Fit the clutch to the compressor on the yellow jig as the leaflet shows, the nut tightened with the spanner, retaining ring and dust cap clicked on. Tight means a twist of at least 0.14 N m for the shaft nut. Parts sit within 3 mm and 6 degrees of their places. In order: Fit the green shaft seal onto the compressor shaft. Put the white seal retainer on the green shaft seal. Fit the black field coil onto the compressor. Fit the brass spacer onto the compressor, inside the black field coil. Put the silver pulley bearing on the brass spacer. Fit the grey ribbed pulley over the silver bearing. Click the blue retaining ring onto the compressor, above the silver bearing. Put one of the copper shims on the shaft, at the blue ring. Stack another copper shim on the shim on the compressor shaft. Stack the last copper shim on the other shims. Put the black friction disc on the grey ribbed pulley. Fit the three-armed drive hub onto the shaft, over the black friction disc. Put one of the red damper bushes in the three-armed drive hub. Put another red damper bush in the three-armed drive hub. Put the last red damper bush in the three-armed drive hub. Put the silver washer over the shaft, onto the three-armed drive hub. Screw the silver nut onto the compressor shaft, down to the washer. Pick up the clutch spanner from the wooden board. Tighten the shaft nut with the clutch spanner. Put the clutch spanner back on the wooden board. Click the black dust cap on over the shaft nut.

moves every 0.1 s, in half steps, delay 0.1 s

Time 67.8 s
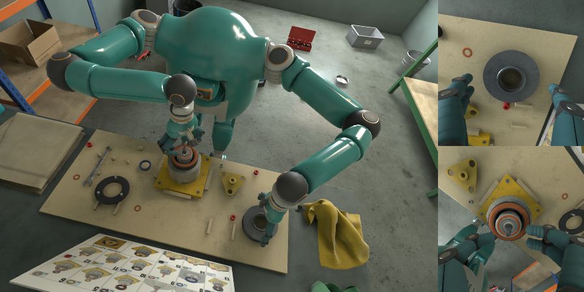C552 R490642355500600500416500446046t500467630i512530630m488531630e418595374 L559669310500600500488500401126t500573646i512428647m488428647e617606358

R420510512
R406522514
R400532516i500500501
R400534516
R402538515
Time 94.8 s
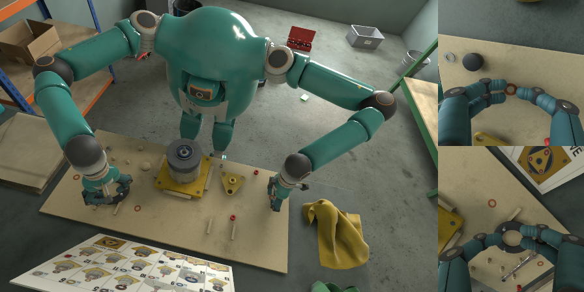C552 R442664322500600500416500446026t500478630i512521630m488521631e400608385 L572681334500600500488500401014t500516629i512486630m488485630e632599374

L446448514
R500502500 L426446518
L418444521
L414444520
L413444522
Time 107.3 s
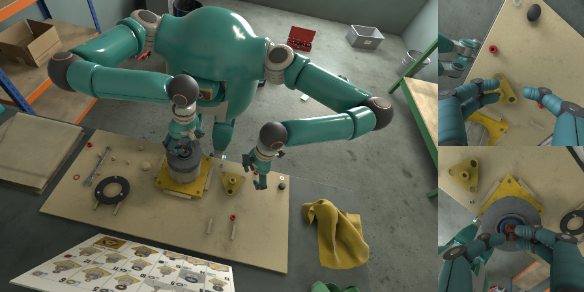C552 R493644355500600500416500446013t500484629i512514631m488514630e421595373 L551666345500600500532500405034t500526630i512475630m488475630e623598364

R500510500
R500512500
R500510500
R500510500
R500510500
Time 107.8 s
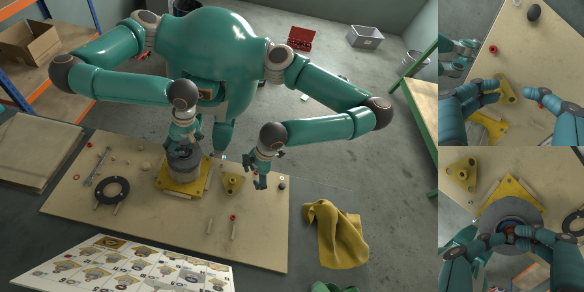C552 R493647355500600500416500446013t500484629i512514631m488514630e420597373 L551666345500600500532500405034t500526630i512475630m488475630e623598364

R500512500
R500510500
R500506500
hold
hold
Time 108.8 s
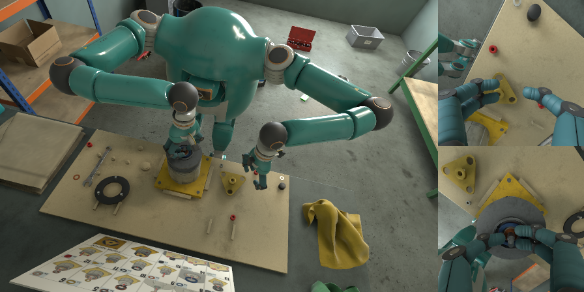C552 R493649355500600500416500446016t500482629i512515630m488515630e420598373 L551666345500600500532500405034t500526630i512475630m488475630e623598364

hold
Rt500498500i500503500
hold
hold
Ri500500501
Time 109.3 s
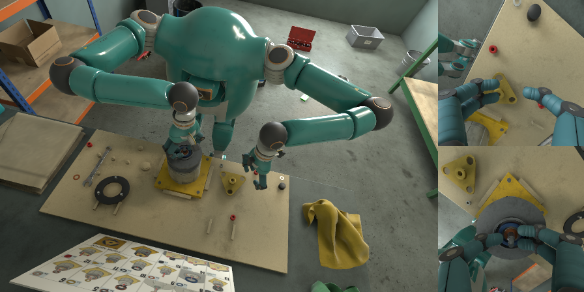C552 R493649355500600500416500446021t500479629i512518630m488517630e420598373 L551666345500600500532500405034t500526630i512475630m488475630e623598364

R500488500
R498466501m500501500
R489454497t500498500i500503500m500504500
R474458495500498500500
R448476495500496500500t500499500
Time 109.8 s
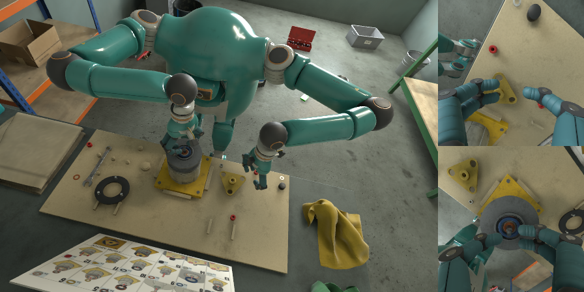C552 R491641355500600500416500445025t500478629i512520631m488520630e418594374 L551666345500600500532500405034t500526630i512475630m488475630e623598364

R420498491500494500500
R400516488500492500500
R392522489500490500500
R395526490502490499500
R396528488501492502500
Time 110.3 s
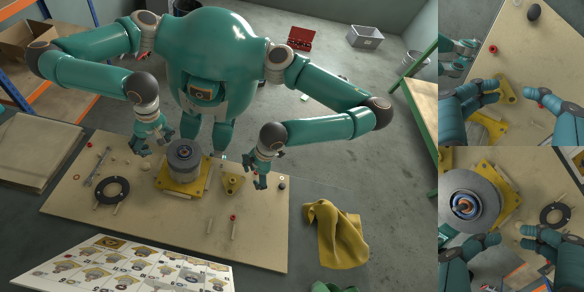C552 R465644352501600500421501439026t500478629i512521631m488521630e399597386 L551666345500600500532500405034t500526630i512475630m488475630e623598364

R396532488501492502500e435508562
R396536488500492500500
R397540490500492500500
R397544490500492500500
R400546488498492501500
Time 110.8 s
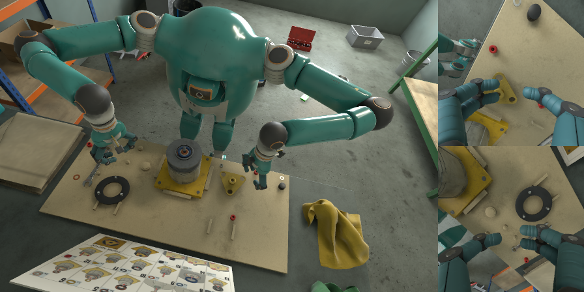C552 R437655349501600501426501433026t500478629i512521631m488521630e384601403 L551666345500600500532500405034t500526630i512475630m488475630e623598364

R402548488499492502500
R402550488501492502500
R404552487500492500500
R409552490498492501500
R418550491498492501500
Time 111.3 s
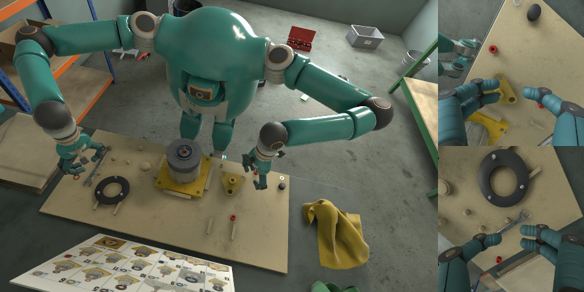C552 R411668346500600500431501428026t500478629i512521631m488521630e378605414 L551666345500600500532500405034t500526630i512475630m488475630e623598364

R435542493
R456530494500496500500
R476516497
hold
R498502501
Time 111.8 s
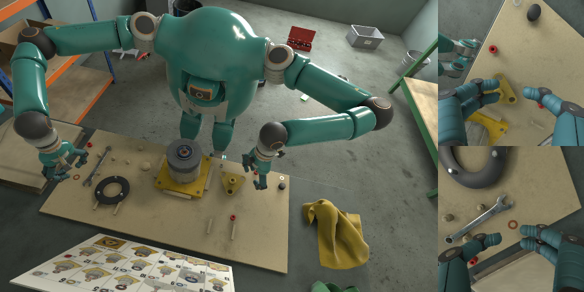C552 R400675345501600500433501426026t500478629i512521631m488521630e377607416 L551666345500600500532500405034t500526630i512475630m488475630e623598364

hold
hold
R499514498e501498498
R499530496
R498536494 L500500500
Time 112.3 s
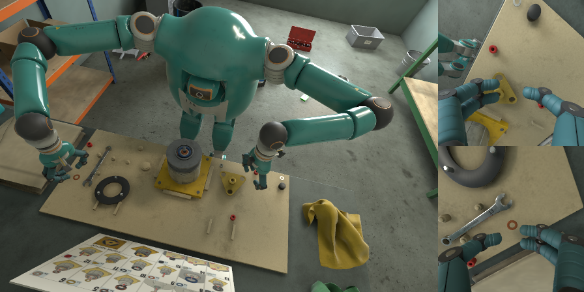C552 R400678345500600500433500426026t500478629i512521631m488521630e377607415 L551665345500600500532500405034t500526630i512475630m488475630e623598364

R499534498
R499530498
R500526500
R500514500
R500504500
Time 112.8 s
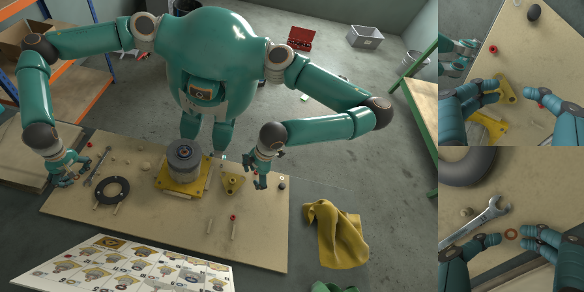C552 R400686345500600500433501426026t500478629i512521631m488521630e377611415 L551665345500600500532500405034t500526630i512475630m488475630e623598364

hold
hold
hold
R500502500
R500504500
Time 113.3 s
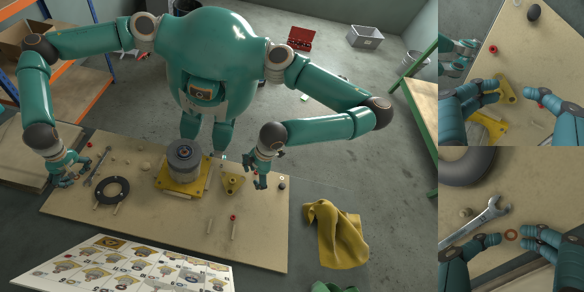C552 R400686345500600500433500426026t500478629i512521631m488521630e377611415 L551665345500600500532500405034t500526630i512475630m488475630e623598364

R500506500
R500506500
R501506502
Rm500500501
Rt500500501
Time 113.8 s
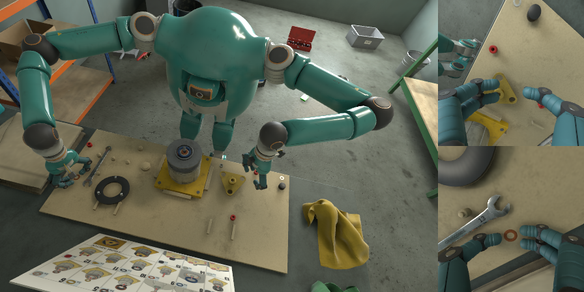C552 R400686345500600500433500426026t500478629i512521630m488521630e377611415 L551665345500600500532500405034t500526630i512475630m488475630e623598364

hold
Ri500501501
Rm500500501
Rt500505500i500495500m500495500
hold
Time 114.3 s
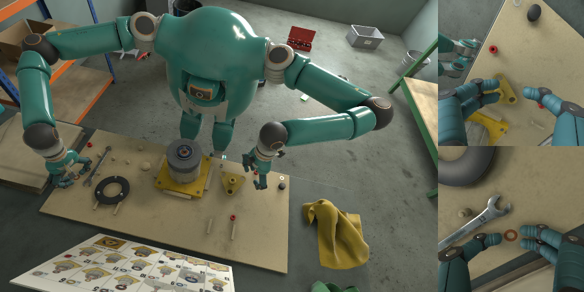C552 R400686345500600500433500426024t500479629i512520630m488520630e377611415 L551666345500600500532500405034t500526630i512475630m488475630e623598364

hold
R500504500t500503501i500496501m500496501
Ri500496501m500496501
Rt500503500i500495500m500496500
Rt500503500i500495500m500495500
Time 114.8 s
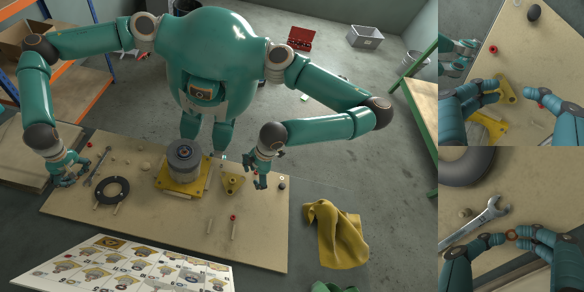C552 R400686345500600500433500426013t500484630i512514631m488514631e377611415 L551665345500600500532500405034t500526630i512475630m488475630e623598364

Rt500500499i500499499m500499499
Rt500503497i500497498m500497498
R501504502t500506496i500495497m500495497
hold
hold
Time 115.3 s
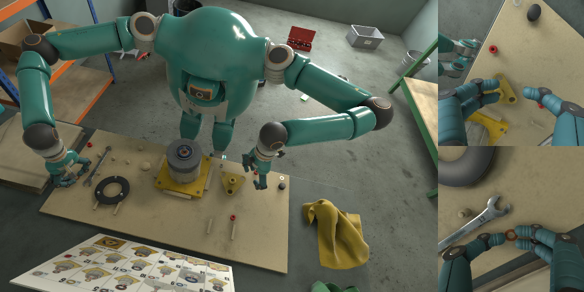C552 R400686345500600500433500426013t500483629i512513630m488514630e377611415 L551665345500600500532500405034t500526630i512475630m488475630e623598364

hold
R501494502
R502482501
R506466500
R517458501
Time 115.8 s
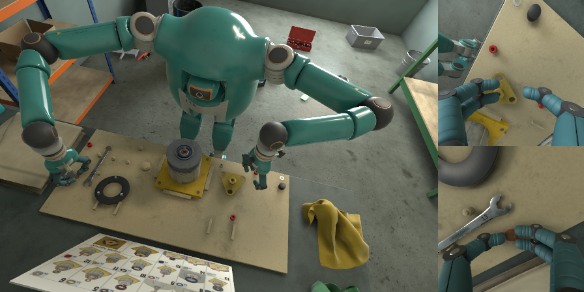C552 R401682345500600500433500426013t500483629i512513630m488514630e377609415 L551665345500600500532500405034t500526630i512475630m488475630e623598364

R543452504
R567450507
R583448510501500502500
R589446511
R591444512
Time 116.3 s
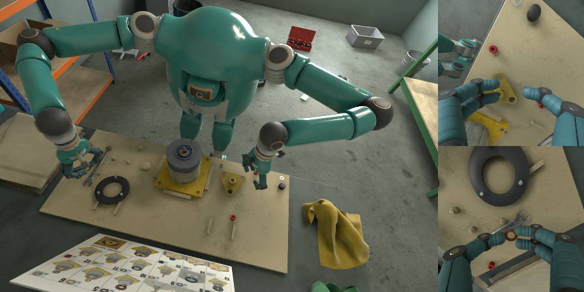C552 R418668347499600500433499426013t500483629i512513630m488514630e379605411 L551665345500600500532500405034t500526630i512475630m488475630e623598364

R591448512
R593452511
R595452511
R595454511e538482447
R600458512
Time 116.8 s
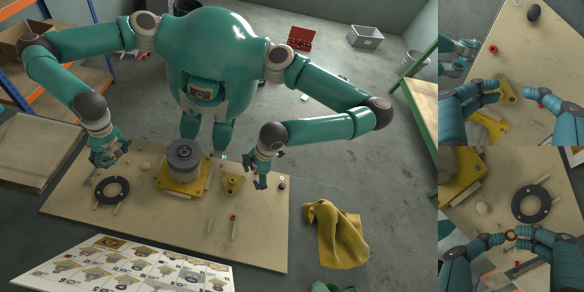C552 R444655350499600500433499426013t500483629i512513630m488514630e387602399 L551665345500600500532500405034t500526630i512475630m488475630e623599364

R600462512
R600462512
R600466512
R602470511
R602474511
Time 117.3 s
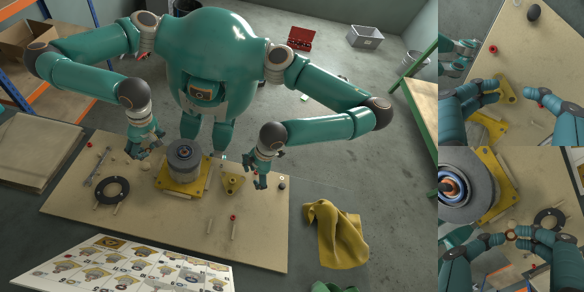C552 R471645353499600500433499426013t500483629i512513630m488514630e403598383 L551665345500600500532500405034t500526630i512475630m488475630e623599364

R600478513
R589482511
R571486508e561484473
R547496504e539488484
R526502503
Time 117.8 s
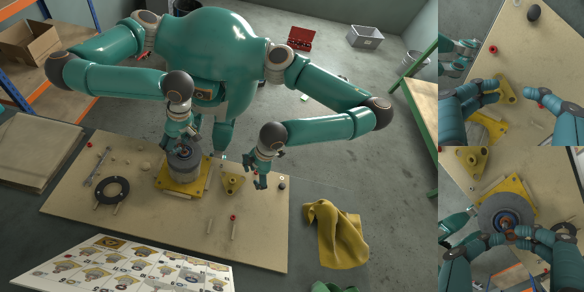C552 R492641355499600500433499426013t500483629i512513630m488514630e420594373 L551665345500600500532500405034t500526630i512475630m488475630e623598364

R511506503
hold
hold
hold
hold
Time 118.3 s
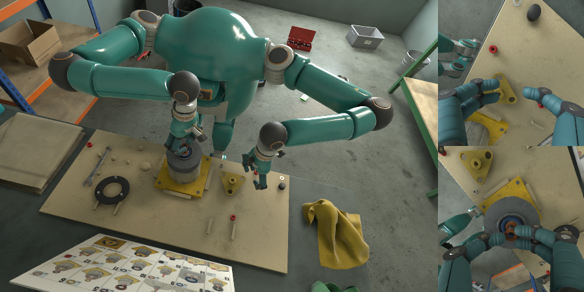C552 R493642355500600500433500426013t500483629i512513630m488514630e421595373 L551665345500600500532500405034t500526630i512475630m488475630e623599364

R498500499
R498504499
R498508499
R500512500
R500512500
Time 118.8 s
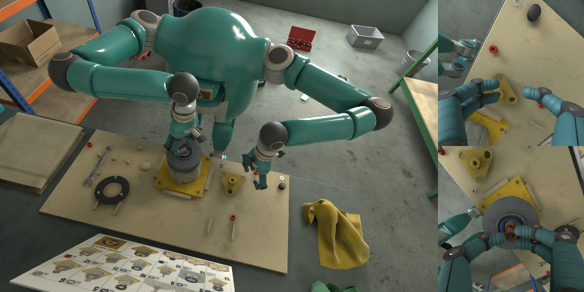C552 R493643355500600500433500426013t500483629i512513630m488514630e421596373 L551665345500600500532500405034t500526630i512475630m488475630e623599364

R500512500
R500512500
R500512500
R500512500
R500512500
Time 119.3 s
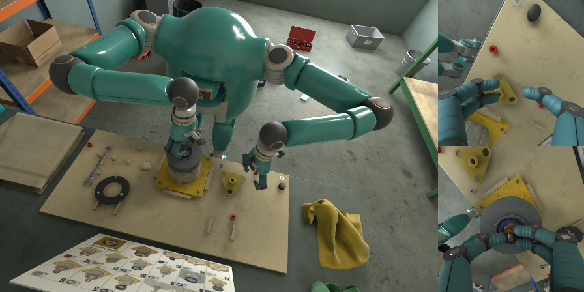C552 R493646355500600500433500426013t500483629i512513630m488514630e421597373 L551665345500600500532500405034t500526630i512475630m488475630e623599364

R500510500
R500510500
R500512500
R500510500
hold
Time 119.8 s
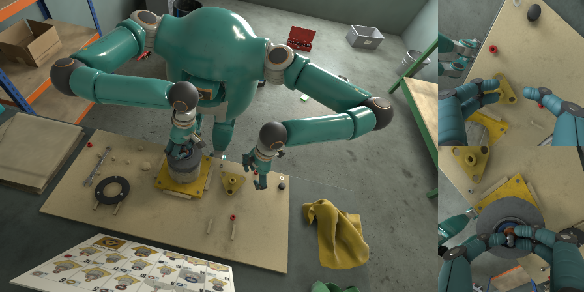C552 R493649355500600500433500426013t500483629i512513630m488514630e420599373 L551665345500600500532500405034t500526630i512475630m488475630e623599364

hold
Rt500505497i500496498m500496498
Rt500502499i500499499m500499499
Rt500499500i500501500m500501500
Rt500498500i500502500m500502500
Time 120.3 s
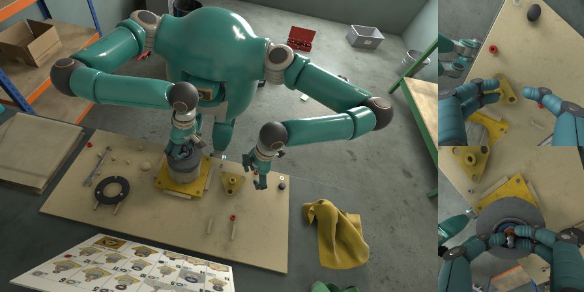C552 R493649355500600500433500426014t500483629i512514630m488514630e420599373 L551665345500600500532500405034t500526630i512475630m488475630e623599364

R500500500t500496500i500504500m500504500
hold
hold
Rt500498500
hold
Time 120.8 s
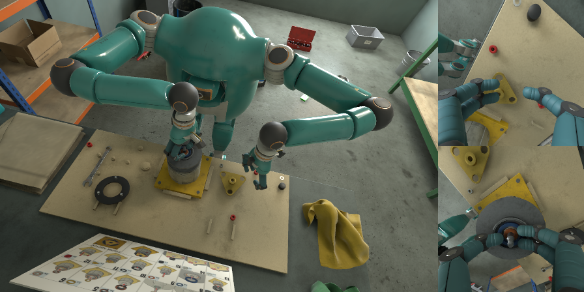C552 R493649355500600500433500426021t500479629i512517630m488518630e420599373 L551665345500600500532500405034t500526630i512475630m488475630e623599364

hold
Rt500501500
R500492500
R500484500
R500474500500502500500i500501500
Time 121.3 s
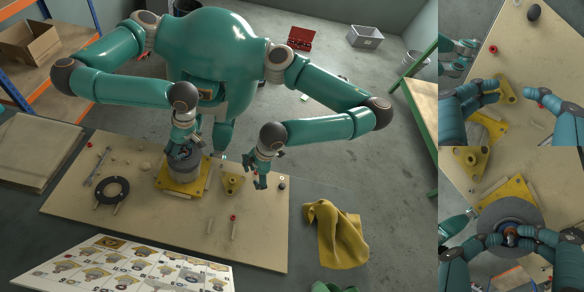C552 R493647355500600500433500426021t500480629i512517630m488518630e421598373 L551665345500600500532500405034t500526630i512475630m488475630e623599364

R498470499t500496500i500505500m500505500
R491470497500504500500t500488500i500514500m500513500
R486474494500506500500t500484506i500521510m500520510
R479478492500508500500t500481514i500525516m500525516
R474484491500510500500t500475514i500527513m500527513
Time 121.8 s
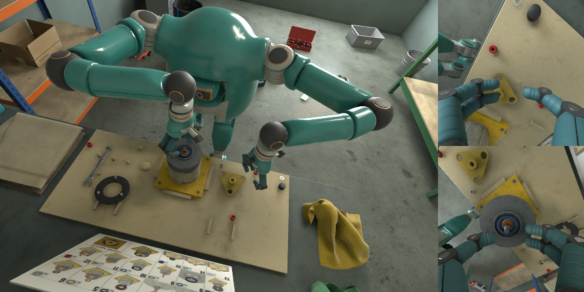C552 R490640354500600500430500429059t500463636i512539640m488539640e419594374 L551665345500600500532500405034t500526630i512475630m488475630e623599364

R467490489500514500500t500474509i500521506m500522506
R463494488500516500500t500477504i500518502m500518502
R460494487500518500500t500484501i500514500m500514500
R460494485500518500500i500509500
R457498484500518500500m500504500
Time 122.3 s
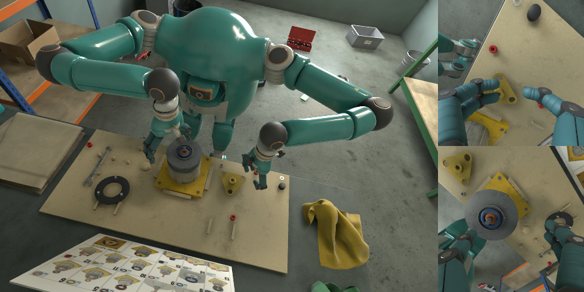C552 R480638351500600500420500440120t500431646i512568647m488567647e411593378 L551665345500600500532500405034t500526630i512475630m488475630e623599364

R457502484500518500500
R457506484500518500500
R458508486500518500500
R458512486500518500500
R458516486500518500500
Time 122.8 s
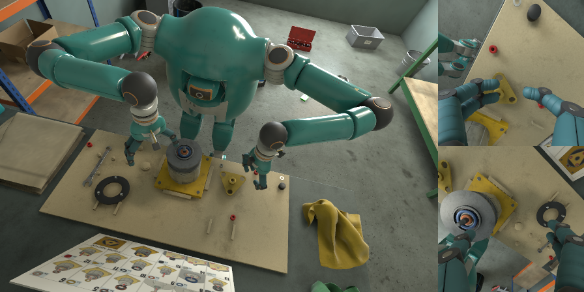C552 R469640347500600500411500454122t500430646i512569647m488569647e404595383 L551665345500600500532500405034t500526630i512475630m488475630e623599364

R458522486501518502500
R458524486501516502500
R460528485500516500500
R460532485500516500500
R462534486500516500500
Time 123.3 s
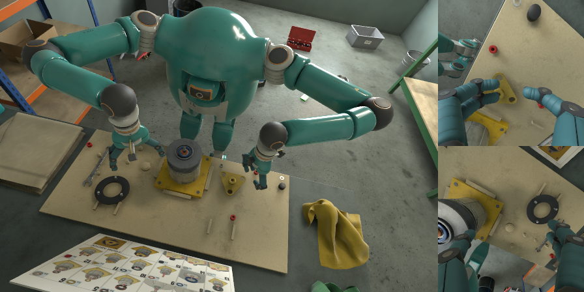C552 R458647343500600500405500469122t500430646i512569647m488569647e398598387 L551665345500600500532500405034t500526630i512475630m488475630e623599364

R462536486500516500500
R465536488500516500500
R467538487498514501500
R465538488498514501500
R465538488500516500500
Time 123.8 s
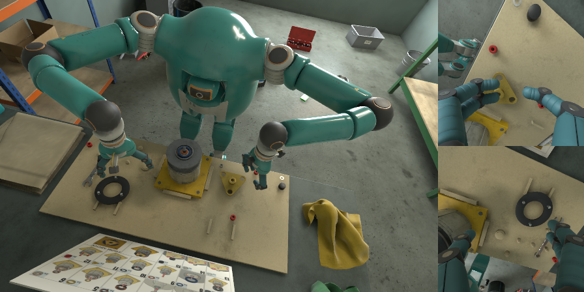C552 R448657339500600500402500482122t500430646i512569647m488569647e393603391 L551665345500600500532500405034t500526630i512475630m488475630e623599364

R465538488500516500500
R465538488500514500500
R465536490500514500500
R469532488500514500500
R474530489498512501500
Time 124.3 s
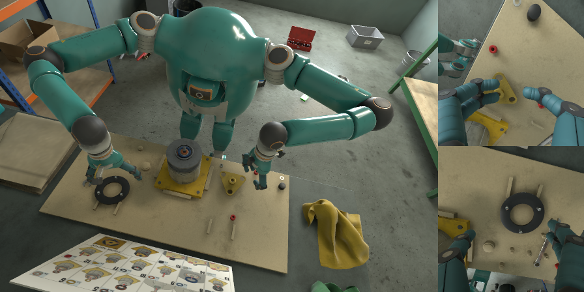C552 R439666336500600501400500496122t500430646i512569647m488569647e391607394 L551665345500600500532500405034t500526630i512475630m488475630e623599364

R476526491498510501500
R479522494500508500500e495502506
R484518495500506500500
R491512497
R493510498500502500500
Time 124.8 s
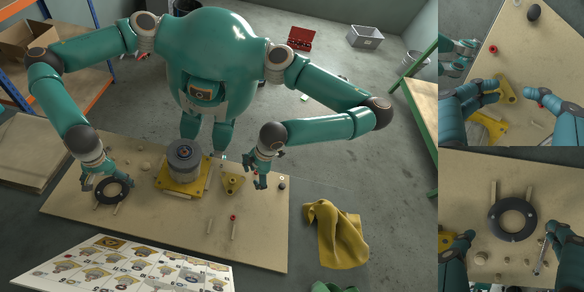C552 R434672335500600500400500503122t500430646i512569647m488569647e389609395 L551665345500600500532500405034t500526630i512475630m488475630e623599364

hold
hold
hold
R502506501496504501500t500503501i500498501m500498501
R501510502492510502500t500507501i500495501m500495501
